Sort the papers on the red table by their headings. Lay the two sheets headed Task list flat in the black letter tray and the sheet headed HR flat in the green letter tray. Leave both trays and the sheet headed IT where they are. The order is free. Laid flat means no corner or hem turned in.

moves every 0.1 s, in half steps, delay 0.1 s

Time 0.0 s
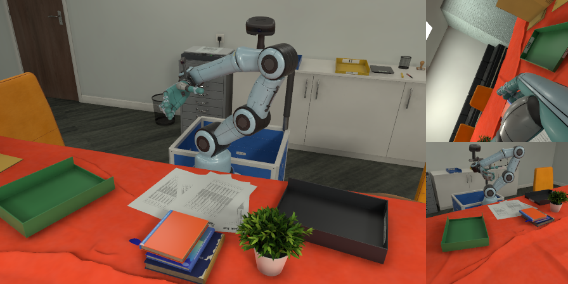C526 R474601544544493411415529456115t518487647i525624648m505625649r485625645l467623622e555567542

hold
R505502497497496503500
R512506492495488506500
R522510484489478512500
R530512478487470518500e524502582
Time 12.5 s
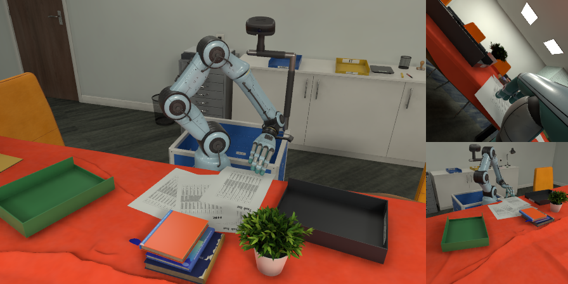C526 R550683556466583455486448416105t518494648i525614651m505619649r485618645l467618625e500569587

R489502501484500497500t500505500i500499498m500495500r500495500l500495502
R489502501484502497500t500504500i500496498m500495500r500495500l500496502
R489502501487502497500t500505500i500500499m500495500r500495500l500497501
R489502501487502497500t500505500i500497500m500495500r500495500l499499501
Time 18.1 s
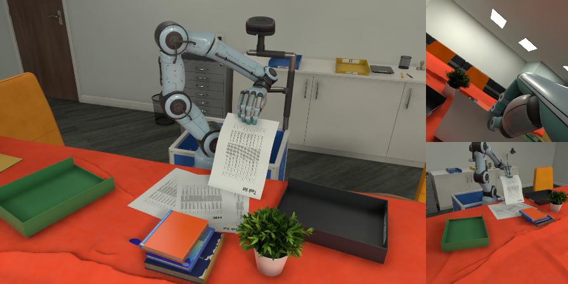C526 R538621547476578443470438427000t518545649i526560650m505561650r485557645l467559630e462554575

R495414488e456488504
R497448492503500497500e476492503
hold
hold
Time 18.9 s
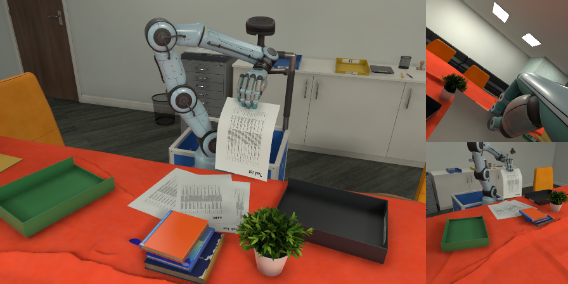C526 R537607545478582447468443425000t518545649i526560650m505561650r485557645l467559630e453551576

hold
hold
hold
hold
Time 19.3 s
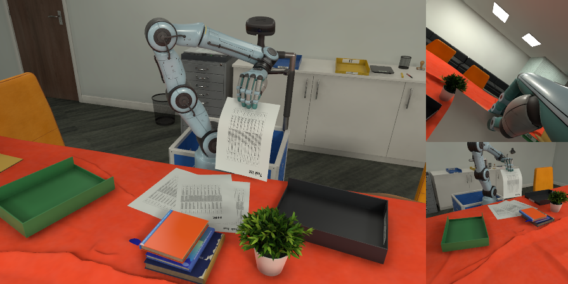C526 R537607545478582447468442425000t518545649i526560650m505561650r485557645l467559630e453551576

hold
hold
hold
hold
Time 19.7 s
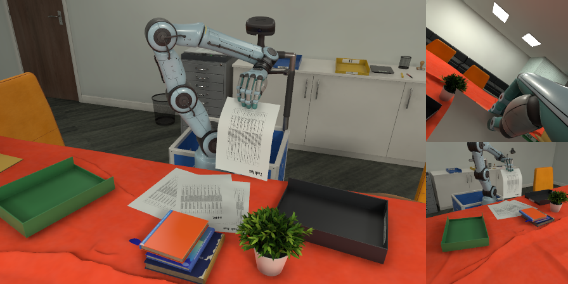C526 R537607545478582447468442425000t518545649i526560650m505561650r485557645l467559630e453551576

hold
hold
hold
R513484488499492502500
R528468474496482502500
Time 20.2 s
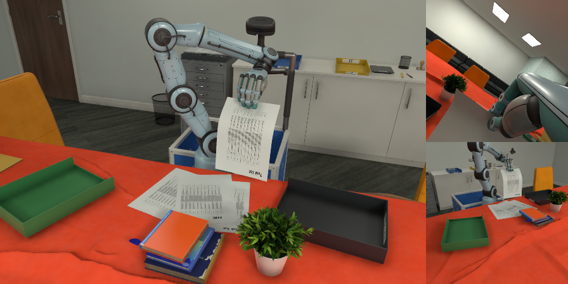C526 R537607545478582447469442424000t518545649i526560650m505561650r485557645l467559630e453551576

R547446453492470503500
R560434438489462504500
R568434429487456502500
R572444424486452501500
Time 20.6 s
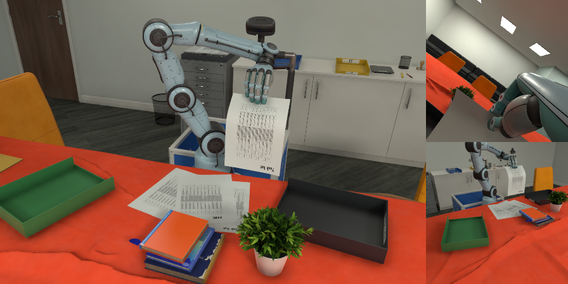C526 R545599537485580441482439423000t518545649i526560650m505561650r485557645l467559630e450552578

R573462423487450499500
R573480420489448498500
R574490419491448498500
R574494419491448498500
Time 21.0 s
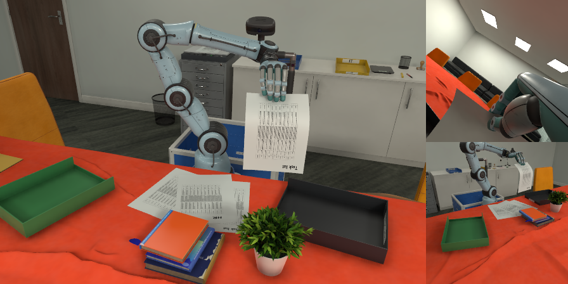C526 R559593522504576435506435424000t517545649i526560650m505561650r485557645l467559630e444555593

R574496419494448498500
R573498420497450497500
R573498420497450497500
R573498420497450497500
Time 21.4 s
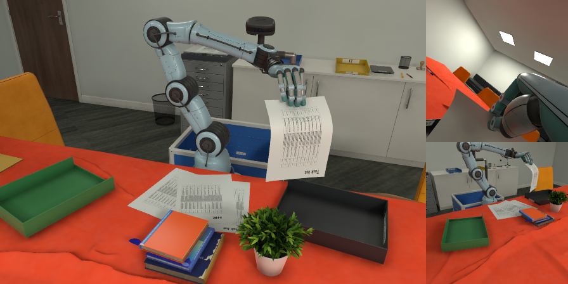C526 R571592510520575437523434429000t517545649i526560650m505561650r485557645l467559630e448554608

R565498426498454499500
R554500436501460498500
R546500445501466498500
R541500453501470498500
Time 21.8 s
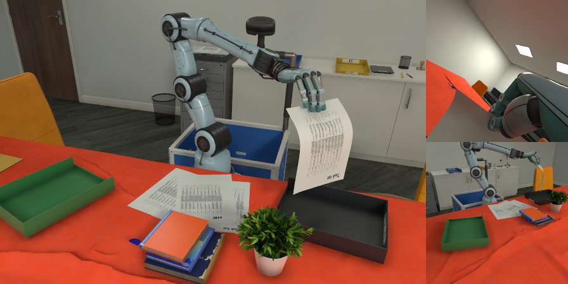C526 R584591498537574444541433438000t517545649i526560650m505561650r485557645l467559630e467550618

R533502462503476500500
R526504470502482501500
R522504472502484501500
R524502473502486501500
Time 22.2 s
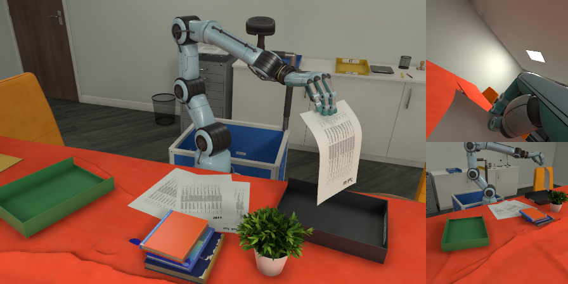C526 R589591492542575450549434443000t517545649i526560650m505561650r485557645l467559630e476556617

R524502473502486501500
R526502470502484501500
R540500455502474501500e559560454
R558498437505464504500e581542422
